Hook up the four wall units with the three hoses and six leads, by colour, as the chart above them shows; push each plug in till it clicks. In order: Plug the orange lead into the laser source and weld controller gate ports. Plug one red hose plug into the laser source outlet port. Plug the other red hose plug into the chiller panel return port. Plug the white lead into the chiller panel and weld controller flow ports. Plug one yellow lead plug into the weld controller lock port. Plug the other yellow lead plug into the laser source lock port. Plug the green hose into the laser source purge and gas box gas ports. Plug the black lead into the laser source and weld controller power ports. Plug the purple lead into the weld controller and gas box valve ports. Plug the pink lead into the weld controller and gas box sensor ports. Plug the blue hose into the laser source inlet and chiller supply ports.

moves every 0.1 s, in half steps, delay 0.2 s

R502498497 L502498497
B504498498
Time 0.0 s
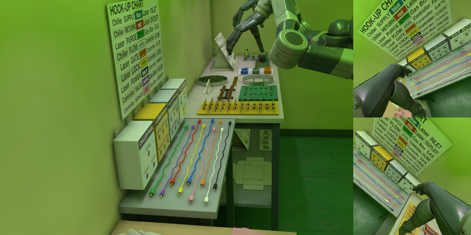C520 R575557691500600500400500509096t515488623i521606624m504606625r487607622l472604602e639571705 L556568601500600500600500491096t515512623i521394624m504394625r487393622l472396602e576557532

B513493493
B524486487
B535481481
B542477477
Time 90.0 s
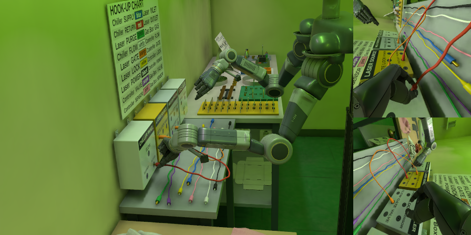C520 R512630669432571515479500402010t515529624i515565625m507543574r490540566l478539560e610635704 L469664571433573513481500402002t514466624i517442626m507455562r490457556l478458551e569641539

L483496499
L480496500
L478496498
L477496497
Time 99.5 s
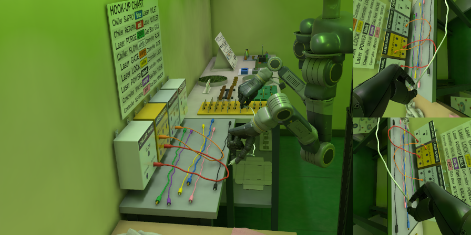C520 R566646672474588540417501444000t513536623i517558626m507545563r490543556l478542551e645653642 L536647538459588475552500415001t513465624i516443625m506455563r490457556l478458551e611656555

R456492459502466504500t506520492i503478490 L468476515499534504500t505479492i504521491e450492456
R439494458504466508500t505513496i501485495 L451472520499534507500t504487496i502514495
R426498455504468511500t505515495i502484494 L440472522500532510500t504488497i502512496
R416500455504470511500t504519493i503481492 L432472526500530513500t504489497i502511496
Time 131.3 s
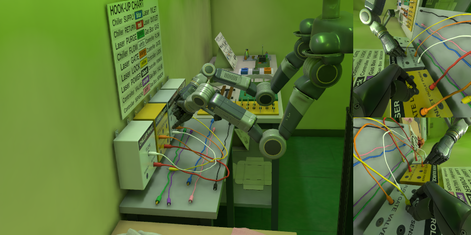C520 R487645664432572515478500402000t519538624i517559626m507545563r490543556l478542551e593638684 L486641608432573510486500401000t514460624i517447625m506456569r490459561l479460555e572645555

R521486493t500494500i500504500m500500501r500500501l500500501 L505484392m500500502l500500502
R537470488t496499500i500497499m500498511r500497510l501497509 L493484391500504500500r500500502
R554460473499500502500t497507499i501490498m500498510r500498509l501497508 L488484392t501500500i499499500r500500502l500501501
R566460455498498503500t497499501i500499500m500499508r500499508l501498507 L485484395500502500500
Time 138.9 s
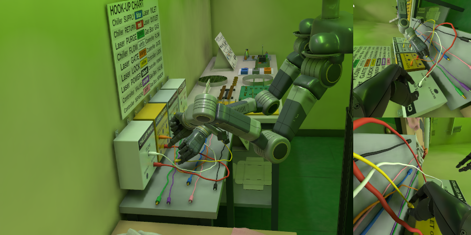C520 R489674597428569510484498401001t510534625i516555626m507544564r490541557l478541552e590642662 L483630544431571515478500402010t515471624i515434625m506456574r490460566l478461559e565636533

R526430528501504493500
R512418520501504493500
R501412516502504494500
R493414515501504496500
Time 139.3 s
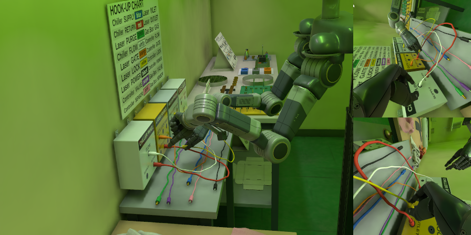C520 R496661604432572512481499402001t510534625i516555626m507545562r490542556l478542551e594644665 L483630544431571515478500402010t515471624i515434625m506456574r490460566l478461559e565636533

R489420514
R474434518500502497500
R460452519
R455474518
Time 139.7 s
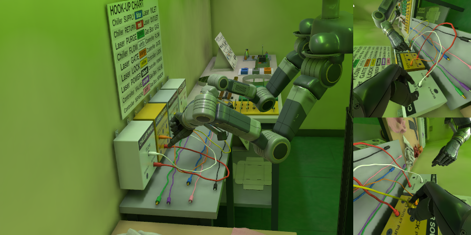C520 R493643607434574514479500402001t510534625i516555626m507545562r490542556l478542551e587639666 L483630544431571515478500402010t515471624i515434625m506456574r490460566l478461559e565636533

R461490515
R478496508500500500500
hold
R503498502
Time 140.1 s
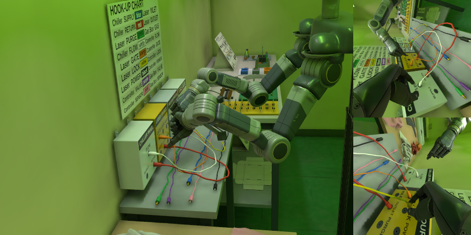C520 R484638610435575515478500402001t510534625i516555626m507545562r490542556l478542551e579631666 L483630544431571515478500402010t515471624i515434625m506456574r490460566l478461559e565636533

hold
hold
hold
hold
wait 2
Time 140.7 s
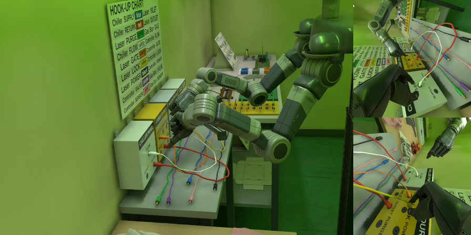C520 R483638610435575515478500402001t510534625i516555626m507545562r490542556l478542551e578631666 L483630544431571515478500402010t515471624i515434625m506456574r490460566l478461559e565636533

R500510500500506500500
R496524499500512497500
R494532498498516496500
R493532499498516496500
R493526502500512497500
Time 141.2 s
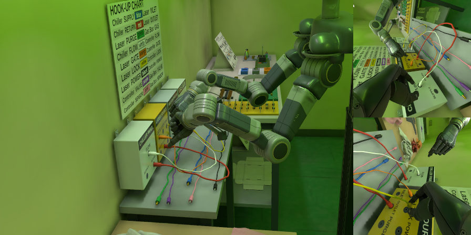C520 R483641610437575517474500403001t510534625i516555626m507545562r490542556l478542551e579631665 L483630544431571515478500402010t515471624i515434625m506456574r490460566l478461559e565636533

R493516502500508500500
R498508503
hold
hold
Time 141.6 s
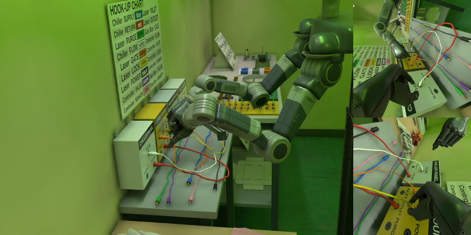C520 R481647610440577523465500406001t510534625i516555626m507545562r490542556l478542551e579632663 L483630544431571515478500402010t515471624i515434625m506456574r490460566l478461559e565636533

hold
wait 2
R499498502
R495496504
R495496504
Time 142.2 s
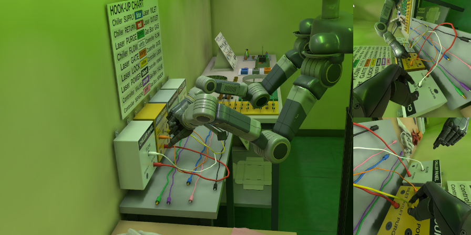C520 R480647610440577523464500407001t510534625i516555626m507545562r490542556l478542551e579632663 L483630544431571515478500402010t515471624i515434625m506456574r490460566l478461559e565636533

R495498504
R495500504
R494498505500500500500
hold
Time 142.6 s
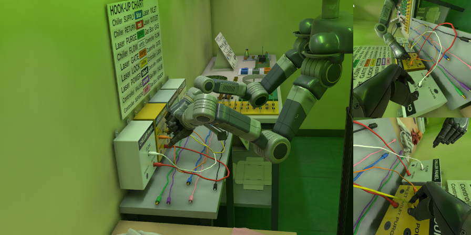C520 R479647611440577523465500407001t510534625i516555626m507545562r490542556l478542551e578631663 L483630544431571515478500402010t515471624i515434625m506456574r490460566l478461559e565636533

hold
hold
R494498505t509539481i508463479r500501500
R489496507t509541479i508462477
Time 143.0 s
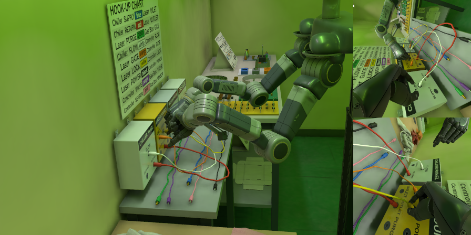C520 R478647611440577523465500406001t510534625i516555626m507545562r490542556l478542551e578631663 L483630544431571515478500402010t515471624i515434625m506456574r490460566l478461559e565636533

R489496507i508461477
R488496509
R484498511
R483498512
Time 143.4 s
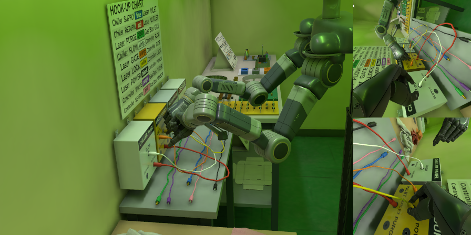C520 R477647611441577523465501406001t511534625i517555626m507545562r490543556l478542551e577630662 L483630544431571515478500402010t515471624i515434625m506456574r490460566l478461559e565636533

R482496514
R485496513
R483496515
R482496517
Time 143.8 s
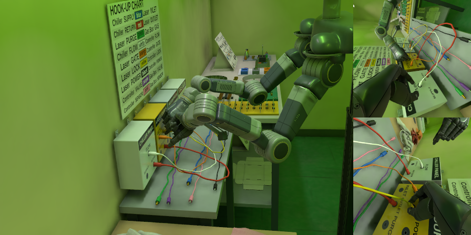C520 R476647611441578523465501406000t511535625i517555627m507545562r490543556l478542551e576629662 L483630543431571515478500402010t515471624i515434625m506456574r490460566l478461559e565636533

R479496517
R478496518
hold
hold
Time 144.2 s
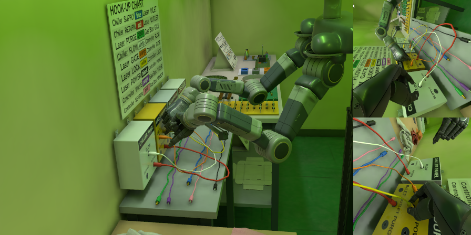C520 R476647611441578522465501406000t512535625i517556627m507545562r490543556l478542551e576628662 L484630543431571515478500402010t515471624i515434625m506456574r490460566l478461559e565636533

R485498513 L496508505500492500500
R490498510t505531487i504468484 L494516505500484500500
R495498506t502511497i501488496 L492522504502476501500
R498498503t500499500i500501500 L490526503502470501500
R498500503t500498500i499502500 L493530502502468501500
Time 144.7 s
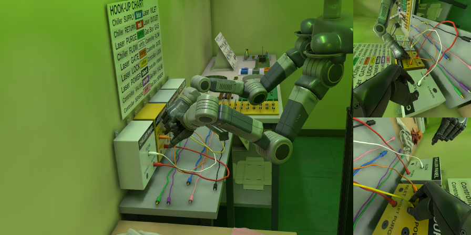C520 R476647611441578523465501406000t512535625i517556627m507545562r490543556l478542551e576628662 L483631544430571511484500401010t515471624i515434625m506456574r490460566l478461559e567638534

R500496503t500497500i499503500 L495530504502466501500
R520482498t500497499i500503499 L495528504502466501500
R541468493t501498500i499504499m500499503r500499502l500498502 L495528504500466503500
R566468503500506503500t502491500i499511498m500499504r500498504l500499502 L495528504500466503500
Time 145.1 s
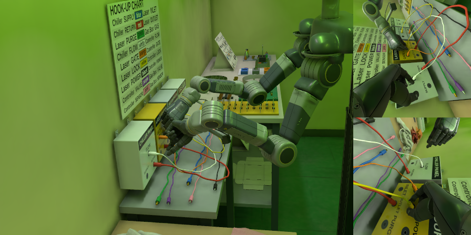C520 R475647612441577523464501407005t512532625i517559627m507545562r490543556l478542551e576629662 L480638544429571495508501400010t515471624i515434625m506456574r490460566l478461559e573644540

R584474522499514504500t502494500i498509499m500499508r500498507l501498505 L493528502500466500500
R583482549499516504500m500500505r500500504l501499503 L492528504500466500500
R574490570499518504500i499501500m499500506r500500502l501498504 L492530504500466503500
R561496588501518506500m500499504r500500502l501498503e562540531 L490530503500466503500
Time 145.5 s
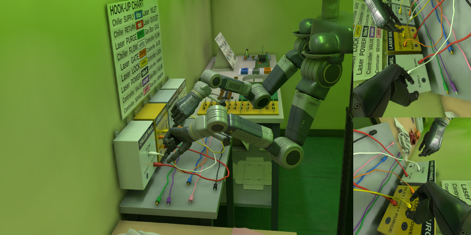C520 R488641613440576525460499408016t514525625i516568625m507544567r490541560l478541553e583635665 L478645543433570477534502406010t515471624i515434625m506456574r490460566l478461559e580649545

R549498596501518506500l501499503 L490528503502466501500
R540500602499516504500m500500502r500500502 L489530504502466501500
R534500603499516504500r500500502 L490530503500466503500
R532500603502516504500l500501501 L490530503499466502500
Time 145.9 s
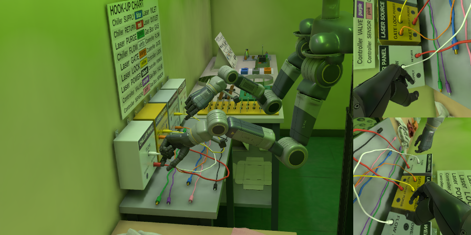C520 R502639631440573533449496414017t514525624i515570625m507543573r490541564l479538558e597645671 L476652542441570461558503418010t515471624i515434625m506456574r490460566l478461559e586651549

R530500604502516504500t501500500r500499501 L489530501500466500500
R526502604499516504500 L489530501502468501500
R524502602499516504500 L490528500502468501500
R521506600501514506500 L488528499502466501500
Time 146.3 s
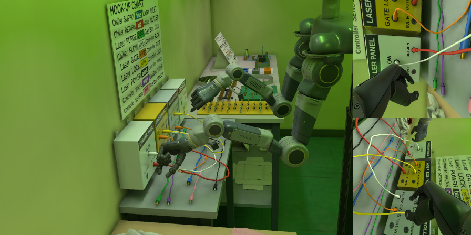C520 R508639654442571540439494421017t515524624i515570625m506543574r490541566l479539559e610650673 L473659542453570447577504436010t515471624i515434625m506456574r490460566l478461559e587652553

R519512596501514506500 L488530499500464503500
R512518593499516504500 L487532500500466500500i500501500
R504526589499516504500 L487530500500468500500
R494538579499514504500 L488522499500472500500i500502500
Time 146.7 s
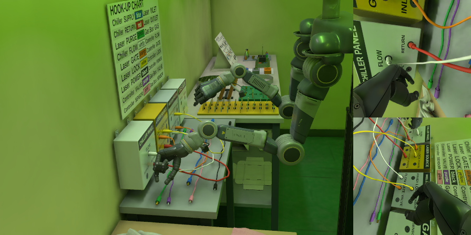C520 R513640677443569546431491428017t515524624i515570625m506543574r490540566l479539559e618653672 L471666542466570437591506458011t515471624i515434625m506456574r490460566l478461559e585651556

R487550566499512504500 L494516498500480500500i500501500
R479558544502510504500 L498506499500490500500
R469562524502510504500
R461566511500508503500
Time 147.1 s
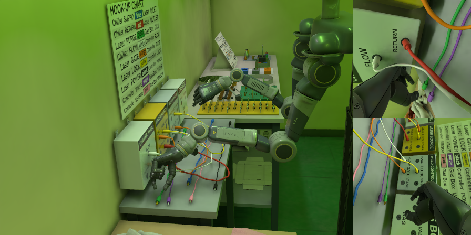C520 R512649695447568551424488436017t515524624i515570625m506543574r490540566l479539559e622653671 L469672541480571432597506477010t515471624i515436625m506456574r490460566l478461559e580649559

R461566505500506503500
R466558501500504503500
R472546501
R486526499
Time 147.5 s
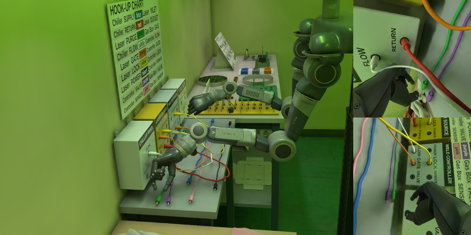C520 R504664699449566554420487441017t515524624i515570625m506543574r490540566l479539559e621653671 L469672541481571432597506478010t515471624i515436625m506456574r490460566l478461559e580649559

R497506498
hold
R501496498500502500500
R503498500
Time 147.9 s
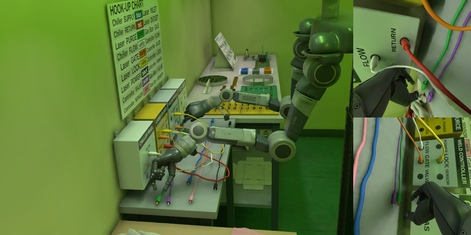C520 R500670699449566555420486442017t515524624i515570625m506543574r490540566l479539559e620653672 L469672541481571432597506478010t515471624i515436625m506456574r490460566l478461559e580649559

hold
hold
hold
R501498498
L501498498
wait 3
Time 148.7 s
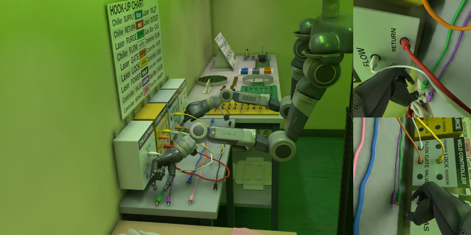C520 R500670699449566555419486442017t515524624i515570625m506543574r490540566l479539559e619653672 L469672541481571432597506478010t515471624i515436625m506456574r490460566l478461559e580649559

L503498500
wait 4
R492514501
R482532504
R482536504
R489534501t500504500i500496500
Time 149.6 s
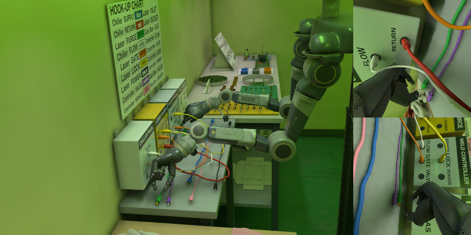C520 R498673699449566555419486442017t515524624i515570625m506543574r490540566l479539559e619653672 L469672541481571432597506478010t515471624i515436625m506456574r490460566l478461559e580649559

R496526499
R502518497500504500500t500501500i500499500
R503510492500514500500t500510498i501491498m500500499r500500499l500500499
R504504488500524497500t500501500i500499500m500500501r500500501l500499500
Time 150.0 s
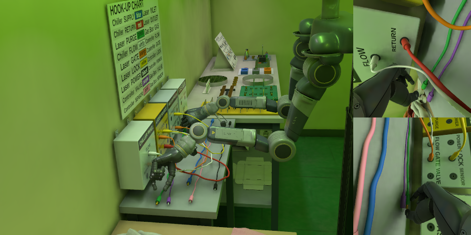C520 R495680700450566555419486443012t515528624i515567625m506543574r490540566l479539559e617652673 L469672541481571432597506478010t515471624i515436625m506456574r490460566l478461559e580649559

R504500485499530494500t500509498i501491498m500500499r500500499l500500499
R504500485499534494500t502515495i503485495m500500497r500500497l500500498
R504498485499536494500t503522492i504478492l501501497
R505498486499536494500t502517494i503484494m500500497r500500497
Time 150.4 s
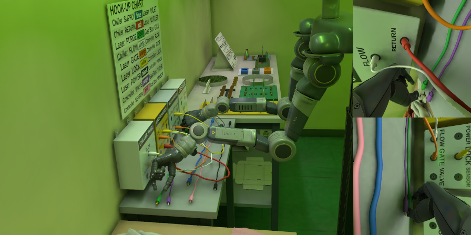C520 R496681698463568563410489459004t515533623i516561624m506543573r490540565l478539559e616653668 L469672541481571432597506478010t515471624i515436625m506456574r490460566l478461559e580649559

R506500489500536497500t501513495i501487495m500500497r500500497l501501498
R507500491500536497500t501509497i500491497r500500498
R510500490498536496500t501503499i500497499m500500501r500500501l500499500
R512500491498534496500t501499500i501500500l500499501
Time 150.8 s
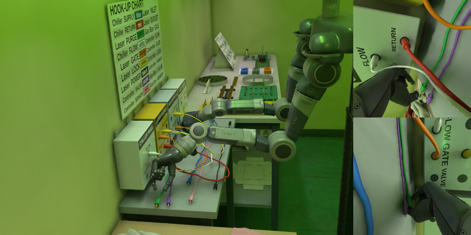C520 R498681695483569570402491485000t514536622i517558624m507543569r490540561l479540556e610652663 L469672541481571432597506478010t515471624i515436625m506456574r490460566l478461559e580649559

R512500491498532499500i501500500
R512496491498528499500t501500500
R508482493498518499500
R505464494500508500500
